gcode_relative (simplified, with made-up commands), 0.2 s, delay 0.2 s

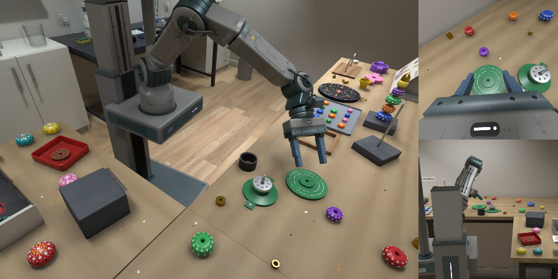R 710 -138 85, 49 -56 -68, -75 -66 1, 66. Camera 675 -732 525, -35 72 -60, 88 47 6

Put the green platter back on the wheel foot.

G91 G1 X0.1 Y-0.3 Z-0.5 A-0.1 B0.2 C0.4 S66.2
